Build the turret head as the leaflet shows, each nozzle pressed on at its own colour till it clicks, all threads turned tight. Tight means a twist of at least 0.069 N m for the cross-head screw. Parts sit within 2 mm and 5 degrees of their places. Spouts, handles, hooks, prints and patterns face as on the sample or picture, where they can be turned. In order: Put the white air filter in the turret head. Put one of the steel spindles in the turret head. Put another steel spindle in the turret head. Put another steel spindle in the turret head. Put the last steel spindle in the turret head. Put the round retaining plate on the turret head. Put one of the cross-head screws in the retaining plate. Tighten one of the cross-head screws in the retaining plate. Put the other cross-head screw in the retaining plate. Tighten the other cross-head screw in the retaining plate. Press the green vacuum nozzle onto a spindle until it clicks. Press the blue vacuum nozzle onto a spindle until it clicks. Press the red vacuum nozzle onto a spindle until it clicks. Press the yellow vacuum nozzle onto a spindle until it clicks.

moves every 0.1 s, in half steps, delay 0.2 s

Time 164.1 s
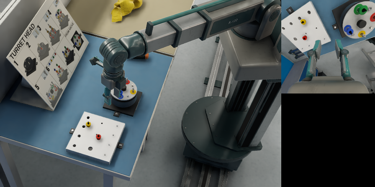C551 R486778465500600500565500576036e505724477

R458552409
R472574437
R483588462
R494582483
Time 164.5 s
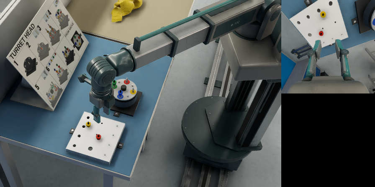C551 R478783449500600500565500576036e497729463

R497566494
R499540497
hold
hold
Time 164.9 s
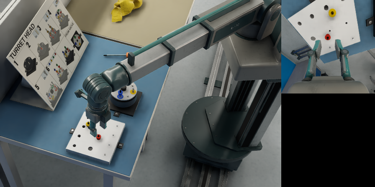C551 R477795445500600500565500576036e496739461

hold
hold
R500516500500500500494
R500530500
R500542500
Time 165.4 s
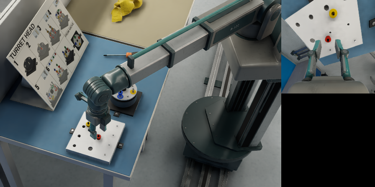C551 R477797445500600500565500576036e496740461

R500542500
R502530501
hold
R500506500
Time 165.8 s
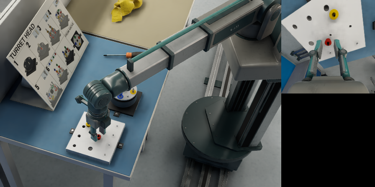C551 R477803445500600500565500576030e496745461

R500502500500500500470
hold
hold
hold
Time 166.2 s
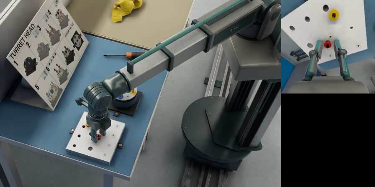C551 R477804445500600500565500576028e497746461

hold
hold
hold
hold
